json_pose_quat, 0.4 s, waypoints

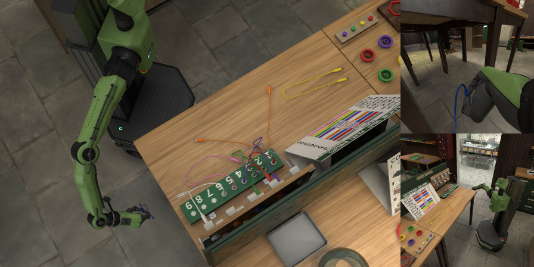R 254 -604 531, 17 57 -80, 98 -15 10, 1, tips 18 36 106, 18 58 109, 7 45 63, -10 43 57. Base. Camera 719 -896 2512, -16 33 -93, 96 29 -6
{"arm": {"position": [0.254, -0.604, 0.531], "rotation": [0.165, -0.711, -0.629, -0.267], "gripper": 0.001, "thumb": [0.018, 0.036, 0.106], "index": [0.018, 0.058, 0.109], "middle": [0.007, 0.045, 0.063], "ring": [-0.010, 0.043, 0.057]}, "base": [0.000, 0.000, 0.000]}

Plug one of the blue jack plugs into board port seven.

{"arm": {"position": [0.254, -0.603, 0.572], "rotation": [0.162, -0.714, -0.627, -0.265], "gripper": 0.000, "thumb": [0.019, 0.040, 0.104], "index": [0.019, 0.054, 0.106]}}
